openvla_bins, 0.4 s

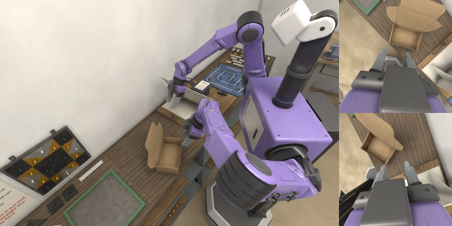R 13 -58 978, -27 82 51, -55 -57 61, 50. L 75 118 801, -35 62 70, 9 -72 68, 50. Base. Camera 976, -9 -69 -72

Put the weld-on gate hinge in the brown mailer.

128 123 147 146 126 138 137 128 128 128 128 128 128 135 128 128 128
